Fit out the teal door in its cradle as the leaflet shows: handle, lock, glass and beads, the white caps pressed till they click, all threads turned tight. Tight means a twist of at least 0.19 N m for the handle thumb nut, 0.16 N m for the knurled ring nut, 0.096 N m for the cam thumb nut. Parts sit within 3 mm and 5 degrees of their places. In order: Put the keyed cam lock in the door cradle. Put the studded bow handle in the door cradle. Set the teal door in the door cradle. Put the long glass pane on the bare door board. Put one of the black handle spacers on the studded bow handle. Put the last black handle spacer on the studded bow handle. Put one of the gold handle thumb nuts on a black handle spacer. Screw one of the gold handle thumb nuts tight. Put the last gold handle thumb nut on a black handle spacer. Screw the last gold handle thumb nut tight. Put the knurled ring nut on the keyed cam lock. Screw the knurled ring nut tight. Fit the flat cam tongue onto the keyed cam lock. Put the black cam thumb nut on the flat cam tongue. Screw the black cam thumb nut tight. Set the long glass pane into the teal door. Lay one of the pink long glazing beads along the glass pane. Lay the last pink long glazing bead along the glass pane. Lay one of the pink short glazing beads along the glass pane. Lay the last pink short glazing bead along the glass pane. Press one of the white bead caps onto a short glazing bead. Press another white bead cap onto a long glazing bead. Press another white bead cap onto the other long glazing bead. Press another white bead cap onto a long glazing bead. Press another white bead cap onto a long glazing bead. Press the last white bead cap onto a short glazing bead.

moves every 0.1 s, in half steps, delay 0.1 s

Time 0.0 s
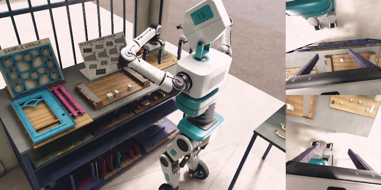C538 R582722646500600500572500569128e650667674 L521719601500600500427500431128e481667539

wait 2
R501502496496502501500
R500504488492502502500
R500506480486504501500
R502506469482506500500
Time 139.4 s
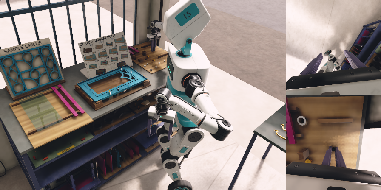C538 R530780778500600500585500552015e572703716 L528745469500600500403500526095e594702443

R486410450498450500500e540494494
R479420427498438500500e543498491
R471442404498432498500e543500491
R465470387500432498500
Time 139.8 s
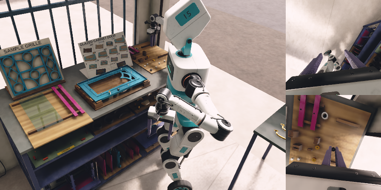C538 R527762767499600500563500578015e581701714 L528745469500600500403500526095e594702443

R463490379498434498500
R463500375496436499500
R461502375496436501500
R461502375496436501500e498510498
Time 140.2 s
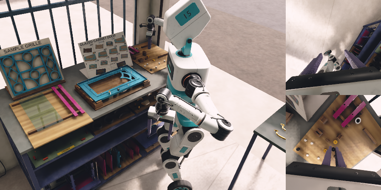C538 R519758742500600501518499598015e588701713 L528745469500600500403500526095e594702443

R463502375496438499500
R461502375496438499500
R463502375498436498500
R462502373498436500500
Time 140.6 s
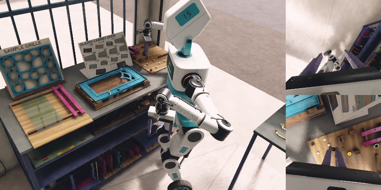C538 R511758716500600501472499596015e585702713 L528745469500600500403500526095e594702443

R461502375498436500500
R461500375496436499500
R463500375496436499500
R461502375498438500500
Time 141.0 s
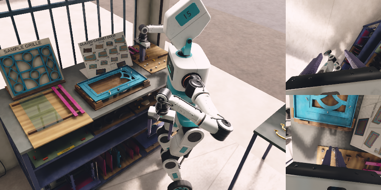C538 R503758689500600501430500572015e572701716 L528745469500600500403500526095e594702443

R461500375498438500500
R463500377498438500500
R463500379498438500500e376494470 Le500500498
R462500379498438500500e375490456
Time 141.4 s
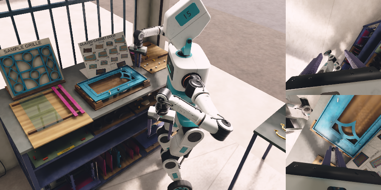C538 R495758662500600501405500532015e547701714 L528745469500600500403500526095e594702443

R462500379498438500500e376492443
R462500379498438500500e382496432
R462500381498438500500e390498420
R466506393498444500500e409502420
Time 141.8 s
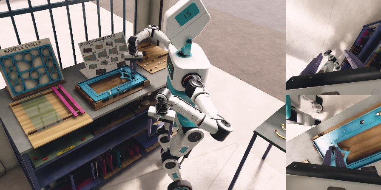C538 R487758635501600501401501485014e519699702 L528745469500600500403500526095e593703443

R472514410498452502500e434502434
R483526444498468502500
R491532477498484502500
R497522496
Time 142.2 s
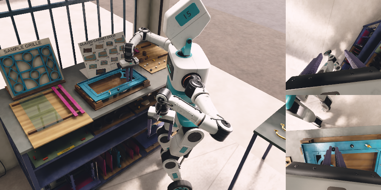C538 R481761616500600501413501451014e504700687 L528745469500600500403500526095e593703443

R500508500
hold
hold
hold
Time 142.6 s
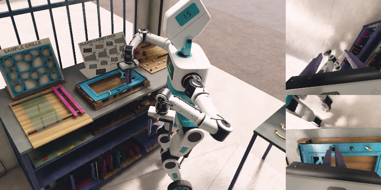C538 R481764615499600500414500449014e504701687 L528745469500600500403500526095e593703443

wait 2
R498500502
R497500505
R495502505
R495502505
R495504507
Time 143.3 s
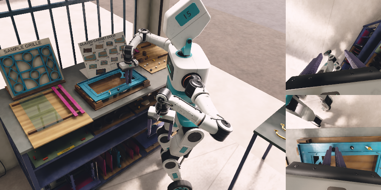C538 R480764616500600500414500449014e504701687 L528745469500600500403500526095e593703443

R495504507
R497504505
R498504500
R500506500
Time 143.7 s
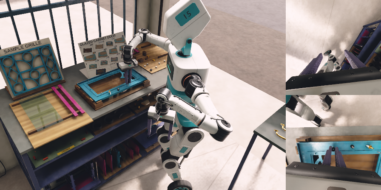C538 R479765617500600500414500449014e505702688 L528745469500600500403500526095e593703443

R500508500
R500510500
R500510500
R500514500
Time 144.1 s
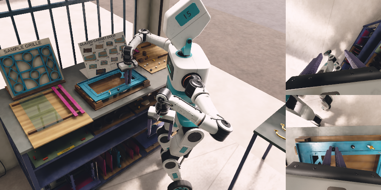C538 R479767617499600500414500449014e505702688 L528745469500600500403500526095e593703443

R500518500
R500500500
hold
hold
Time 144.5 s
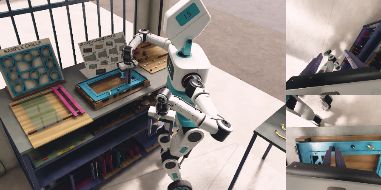C538 R479766617499600500414500449014e505702688 L528745469500600500403500526095e593703443

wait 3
R500502500
R502504500
R502506500
hold
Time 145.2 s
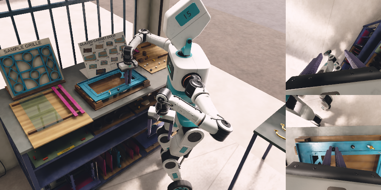C538 R479767617499600500414499449014e505702688 L528745469500600500403500526095e593703443

R500506500500500498500
R502508500
hold
hold
R502506500
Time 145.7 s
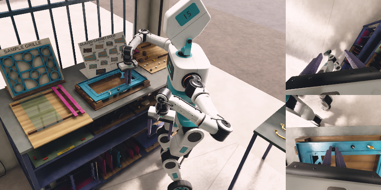C538 R479767617499600500414500449014e505703688 L528745469500600500403500526095e593703443

R502506498
hold
R500508500
R498502500
R500502500
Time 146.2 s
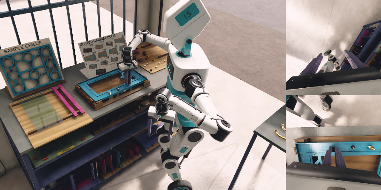C538 R479768617500600500414500449014e504703688 L528745469500600500403500526095e593703443

R500506498
R500508500
R500508500
R500508500
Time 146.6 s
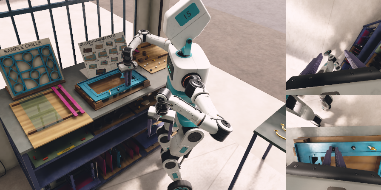C538 R479769617500600500414500449014e504703688 L528745469500600500403500526095e593703443

R500510500
R500510500
R500508500
R500508500
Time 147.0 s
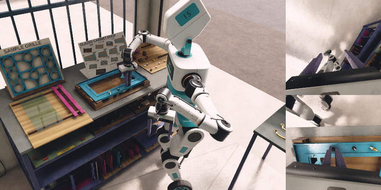C538 R479771617500600500414500449014e504704688 L528745469500600500403500526095e593703443

R500510500
R500510500
R500512500
R500514500
R500512500
R500510502
R500510502500500498500
hold
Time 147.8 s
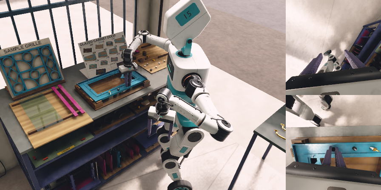C538 R479772617500600500414500449014e505705688 L528745469500600500403500526095e593703443

R498500500500500500500
hold
hold
hold
hold
R500500500500500500513
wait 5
